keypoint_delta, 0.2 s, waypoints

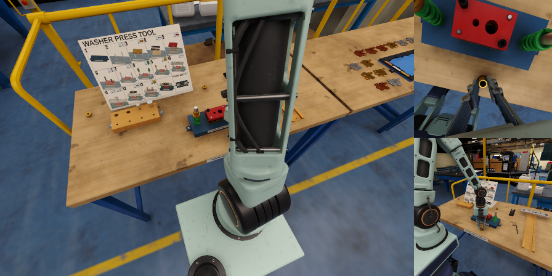R 112 591 390, 1 100 0, 64 0 76, 22. Base. Camera 625, 0 85 53, 100 0 0

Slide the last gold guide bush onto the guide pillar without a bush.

R501451501505499507494500494 B500500500
